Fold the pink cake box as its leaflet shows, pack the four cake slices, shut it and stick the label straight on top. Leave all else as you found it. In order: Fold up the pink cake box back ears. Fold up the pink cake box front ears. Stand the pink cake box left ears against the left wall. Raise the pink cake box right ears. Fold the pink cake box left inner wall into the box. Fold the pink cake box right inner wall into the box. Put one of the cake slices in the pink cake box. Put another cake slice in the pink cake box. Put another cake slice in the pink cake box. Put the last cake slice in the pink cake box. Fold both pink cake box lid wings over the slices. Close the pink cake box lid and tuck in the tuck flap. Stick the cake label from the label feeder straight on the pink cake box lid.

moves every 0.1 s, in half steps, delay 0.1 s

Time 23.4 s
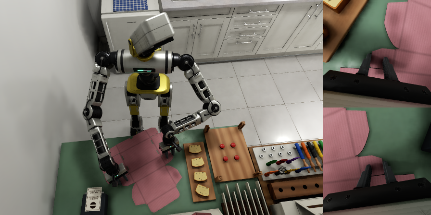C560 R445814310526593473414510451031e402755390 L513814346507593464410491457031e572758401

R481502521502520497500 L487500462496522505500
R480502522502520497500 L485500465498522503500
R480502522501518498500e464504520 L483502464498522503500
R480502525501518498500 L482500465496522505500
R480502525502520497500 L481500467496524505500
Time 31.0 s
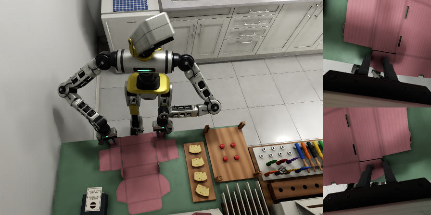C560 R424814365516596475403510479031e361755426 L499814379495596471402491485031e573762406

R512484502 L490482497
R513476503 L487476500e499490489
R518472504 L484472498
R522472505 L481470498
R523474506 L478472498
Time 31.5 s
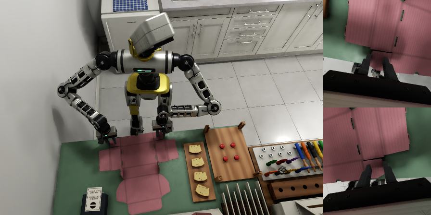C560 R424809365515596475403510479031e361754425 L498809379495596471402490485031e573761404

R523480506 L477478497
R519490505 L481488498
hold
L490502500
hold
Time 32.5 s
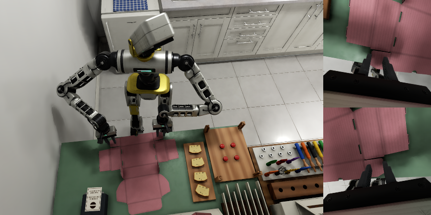C560 R423810365517595475403512478030e360754426 L500810379493595471402489486030e575760406

R493524499 L507524501
R504512501 L496512499
R514502501 L486502499
R519492502 L482492496
R520474503 L478474495500500503500
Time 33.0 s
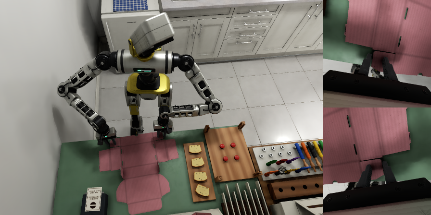C560 R424813365517595475403512478030e361755427 L500813379493595471402489485030e575761407

R529458505501498496500 L471456495499502507500
R547454509502494484500 L457452494498504516500e488490480
R558458513506492474500 L442458492496508525500
R557468512506490469500 L441468491495510529500
R558478510504490470500e502500497 L441478491495508529500
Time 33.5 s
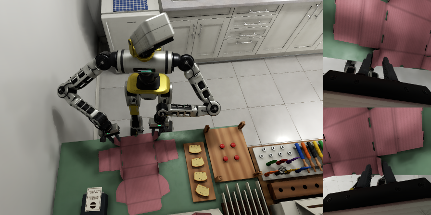C560 R433802367529593478406524476030e361754424 L490802377481593469403476489030e571760403

R558496510503494477500 L442494490496506525500
R557510509502496484500 L443510491496506518500
R551526510 L449526493
R542536508 L458536495
R528540504501500498500 L472540496
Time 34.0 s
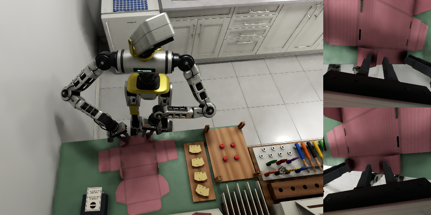C560 R448804370544588482412539472030e365759422 L475804375465588468408461495030e566764402

R516538502 L485538496
R506528502 L494530498
R502518501 L497518500
R502514501 L500512500
hold
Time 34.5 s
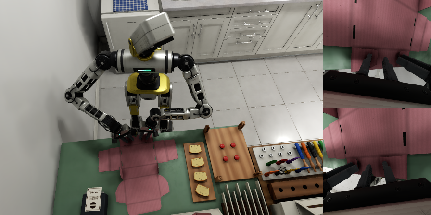C560 R451811370545588482412539472029e369763422 L472811374465588467408461495030e562768403

hold
R490476500502500501500 L512472502e510484490
R477438497502500504500 L525436504502498497500e516468480
R462418490498502509500 L537420504502496491500
R458426495497504513500 L545426505504498485500
R477454510502504514500 L540452488502508481500
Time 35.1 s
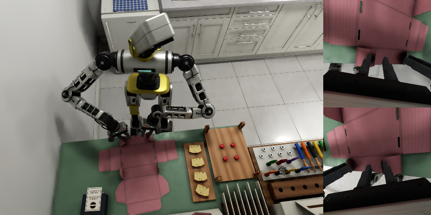C560 R445798369540590481410534473030e364756420 L478798375470590468406466493030e565761399

R500480526506502512500 L528480471499520479500
R514492534504502511500 L524494463499526479500
R517494534504502511500 L523494462499528479500
R521496532505502509500 L523494462500528477500
R525500530504502508500 L521496463500528477500
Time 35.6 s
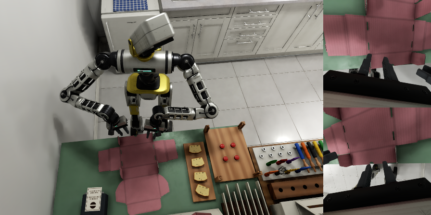C560 R446792377529594483406525477030e368757416 L485793367482594473402485513030e565752393

R527502527503502510500 L521496463499526479500
R528502522503502510500 L523494462498526480500
R531504519501502508500 L523494462499526479500
R532506520501500508500 L523494462499526479500
R532504518501500508500 L523494462498528480500
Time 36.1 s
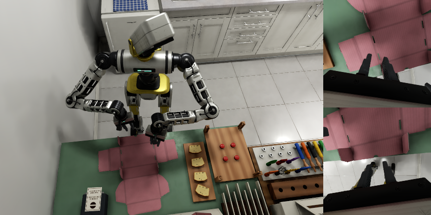C560 R454793383520597485404517479030e377761409 L492792356495597476408505538030e563746389

R534504515499502507500 L520494462498528480500
R534506515499502507500 L516498464501530483500
R534504515501502506500 L513500464504530488500
R537504511501502506500e540496468 L511504467506532492500e498480493
R535504510499500507500e538482461 L506506469507532495500
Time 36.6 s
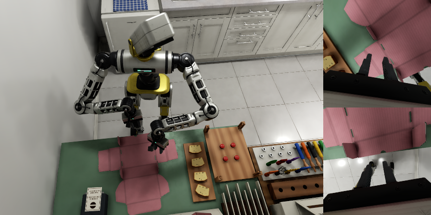C560 R463794387514598484403511480030e387765404 L496791347503597477422517560030e562741386

R535504510499500507500e540480463 L505506471507532495500
R535504510499502507500e541480464 L505506471508534496500
R537504509501502506500e542478467 L505506471508534496500
R535504507501500506500e543478468 L505508471508532496500
R535504507498500506500e545476469 L504506472508532496500
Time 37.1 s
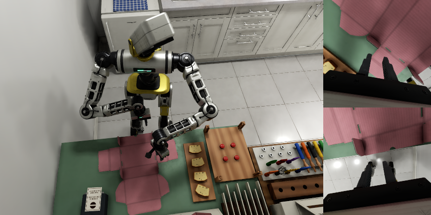C560 R474796390506598484402503481030e402758392 L498793338501599484448514584030e559738384

R537502509498500506500e545474472 L505506471508534496500
R537502509499502504500e548472475 L505506471508534496500
R534504509501502506500e546472478 L506506474507530495500
R526502506e538478484 L505504478505524497500
R518500504500500503500e524484489 L503502487504516498500
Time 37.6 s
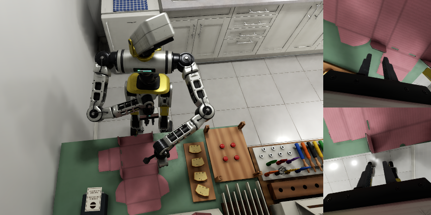C560 R482796393501598483402498482030e412752386 L500794331501600491474508596030e555736382

R509502502e512492494 L502502494501508498500
hold
hold
hold
R500514497500500500470 L497516500500500500540
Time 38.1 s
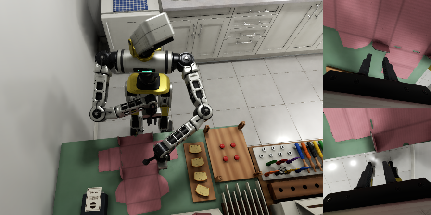C560 R485797393500598483402496482030e416750385 L500795329501600493482507598030e553736381

R498528493 L494532501500500500540
R496534492 L494538501500500500540
R498534493 L494538501500500500513
R499536492 L483546505
R500536487 L474546507
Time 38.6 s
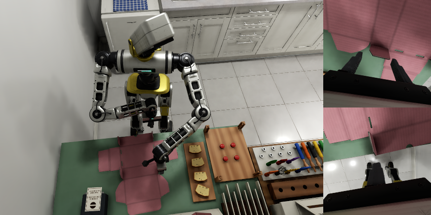C560 R484806391499598483402496482000e414753387 L498805330501600493482507598076e550741382

R502524481 L479530517
R505504478498500499500 L490508523
R506486477487500497500 L498490522
R506476477475500496500 L497478520
R504474472471502495500 L494476523
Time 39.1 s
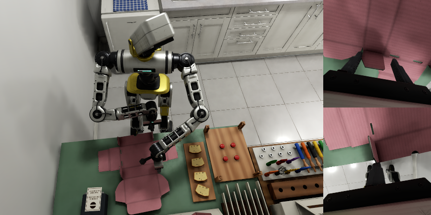C560 R486806386501597475402497482000e414753387 L495806334501600492482508598077e550743383

R503476467471502495500 L495480529
R504480460471500495500e502480491 L492484532
R505484455471500495500 L493488535
R505488455471502495500 L493492538
R505492458472502496500 L494496536
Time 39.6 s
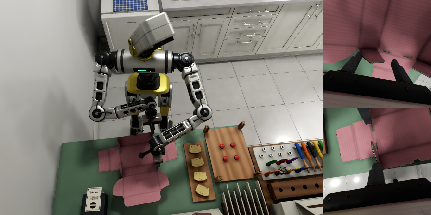C560 R487800378506587451401498484000e415749385 L494800340501600491481509598077e554741383

R502498471483500499500 L494500526
L498506516
hold
hold
R502498481488500498500 L499506507504502501473
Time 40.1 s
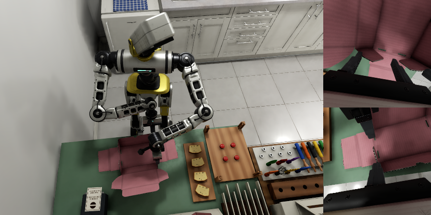C560 R488800375507583445401497484000e415749385 L493799343502600491482509598077e555741383

R504496470478500495500 L498504509
R505498465475500496500 L497508520507500501500
R505500465475500496500 L495510529e504500501
R503504467477502497500 L495514532
R502506471481502498500e506498499 L496516530
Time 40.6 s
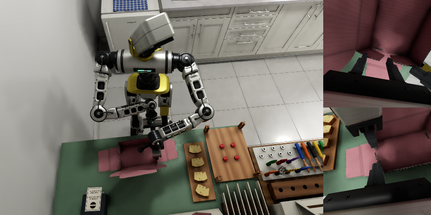C560 R489798367510569429401498484000e416749385 L492799347501600491482509598050e556740384

R502506481488500498500 L496516528
R500506490494500498500 L497518523503500500500
R499508494 L499518514497500498500
L501516506494500498500
L502516507497502500500
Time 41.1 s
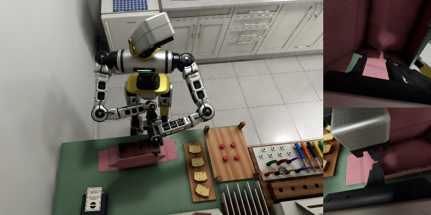C560 R489799365511564424401498485000e416749385 L491801351502599488482512598049e557741384

hold
L501516508
L501516508504500498500
hold
R493500505
R471478523511496499500
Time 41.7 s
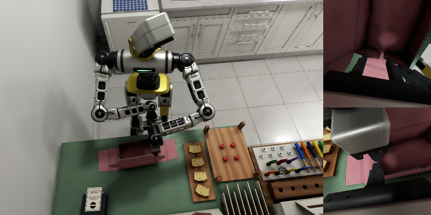C560 R489799365511564424401498485000e416749385 L491801351502599487482513597049e557742385

R443456539520492498500
R420456526522492497500e399454504
R406468502524494499500e384446518
R399480486524498501500e381450534
R398490478525500504500e391452544
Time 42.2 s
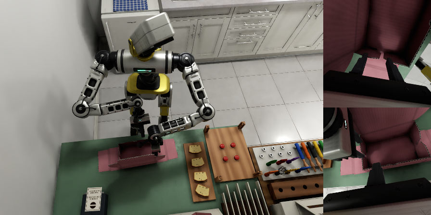C560 R470790369515577438402503479000e395740386 L491801351502599487482513597049e557742385

R401498464526502506500
R406504454525502507500
R412510443527502508500
R423514439527502508500
R442514451521502506500
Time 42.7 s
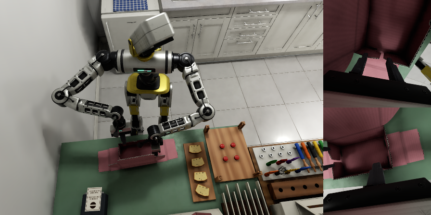C560 R444790357509591459402501481000e372729398 L491801351502599487482513597049e557742385

R462510467512500504500
R481504482
R494500495502500501500
hold
hold
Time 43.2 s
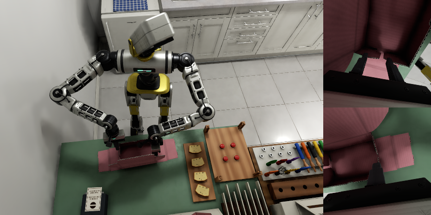C560 R437792351507594466402500481000e370727399 L491801351502599487482513597049e557742385

hold
hold
R501502498
R501504498
Re502492497
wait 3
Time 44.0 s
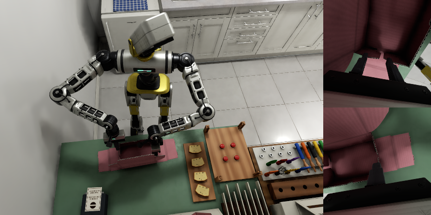C560 R437792351506594466402500481000e370726399 L491801351502599487482513597049e557742385

R502530488500500500540
R503558477
R504570472
R503568474500498500500
R503558480
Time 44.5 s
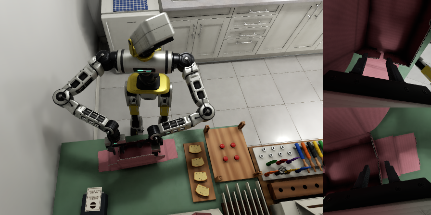C560 R438805346506594467402500481040e374733396 L491801351502599487482513597049e557742385

R502544484
R502524491
hold
hold
hold
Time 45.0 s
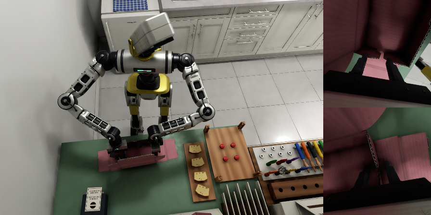C560 R439812343507594467402500480040e376736396 L491801351502599487482513597049e557742385

hold
R500498497
hold
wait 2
R500500500500500500460
hold
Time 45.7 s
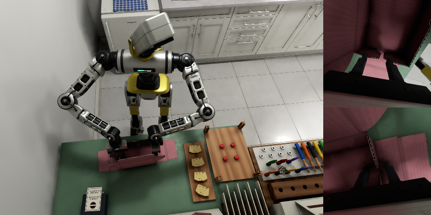C560 R439812343507594466402500480040e376736396 L491801351502599487482513597049e557742385

hold
hold
L501504511506500499500
L501484521513500500500
L499464527516498502500
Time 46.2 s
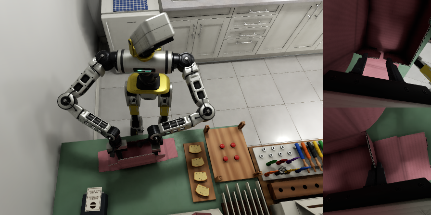C560 R439812343507594466402500480002e376736396 L491800354502600491482509598050e557741384

L500450526516498502500
R500498500 L511458524510490503500
R501494498 L529474521502476501500
R501488498 L543486516494468501500
R500486500 L547488515494466501500
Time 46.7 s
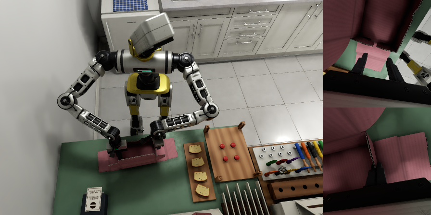C560 R439811343506594467402500480002e376736396 L495790359500600497469503595050e562739385

R500486500 L546488516494464501500
R500486500 L546488516493464499500
R500488500 L544492512493466502500
R500488500 L541496510495466503500
R500486500e498488499 L536500506495466506500
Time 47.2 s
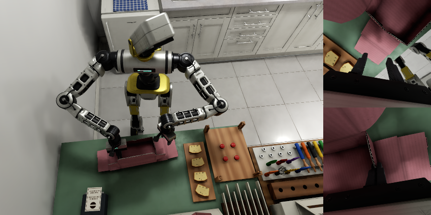C560 R439807343507594466402500480002e375734396 L509787364501600490437508577050e576738394

R500486500e500486497 L532504502495466509500
R500488500 L531508499497466510500
R500488500 L528510497497466510500
R500486500 L528510497497466510500e529496528
R500488500 L528510497497466510500
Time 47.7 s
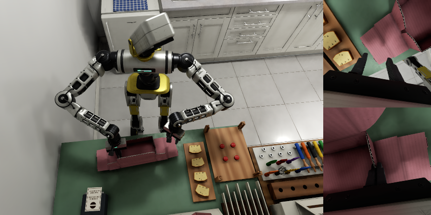C560 R439803343506594466402500480002e375731395 L518789364495599486414503552050e585738403

R500488500 L528510497497466510500
R500486500 L528510497497466510500
R500486500 L528510497496468512500
R500486500 L528508497496468512500
R502486501 L528510497497466510500
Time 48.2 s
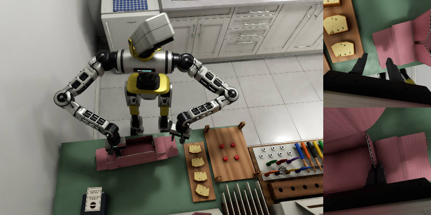C560 R439800343506594467402500480002e374730396 L525792363491598480403496525050e591738410

R502488501 L528510497497466510500
R500488500 L528510497496466512500
R500488500 L528510497496466512500
R500488500 L524508496497472510500
R498492499 L518504496498480506500
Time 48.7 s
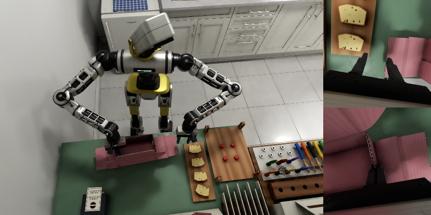C560 R439796343506594467402500480002e374728396 L533795362487595473402484491050e597737420

R500496500 L511502499499488502500
R500498500
hold
L500500500500500500500
hold
L500510500
